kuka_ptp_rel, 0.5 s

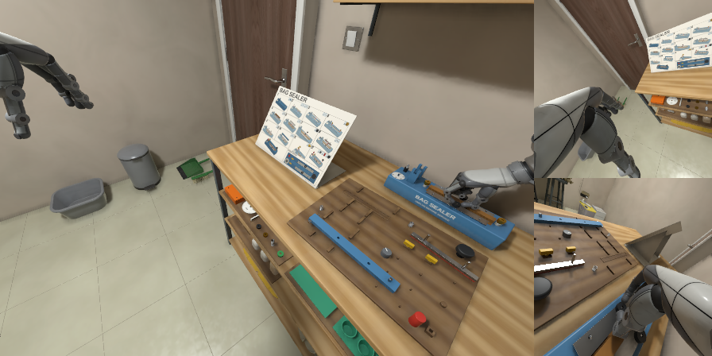R joints 46 75 -40 63 120 -76 -72, 628 -572 75, 2 4 -100, 45 89 4, 6, tips 17 35 122, 18 67 124, 7 47 80, -11 44 71. L joints 46 112 -11 130 103 -75 48, 473 398 414, 0 0 -100, -100 0 0, 104, tips 9 10 133, 25 -112 135, 6 -113 135, -11 -113 131. Torso joints 660. Base. Camera 139 4 568, 76 5 -65, 6 -100 0

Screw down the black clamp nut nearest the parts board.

R: PTP_REL {A1 -7.40, A2 9.35, A3 -3.33, A4 19.38, A5 -7.04, A6 25.86, A7 32.68}
R: GRIP(0.0)
R: SET_thumb({thumb_x 0.2, thumb_y 5.3, thumb_z -1.0})
R: SET_index({index_x -0.1, index_y -2.7, index_z -0.3})
R: SET_middle({middle_x 0.1, middle_y 0.0, middle_z -5.6})
R: SET_ring({ring_x 0.0, ring_y 0.4, ring_z -6.0})
L: PTP_REL {A1 0.01, A2 -0.35, A3 0.15, A4 -0.05, A5 -0.17, A6 -0.35, A7 0.09}
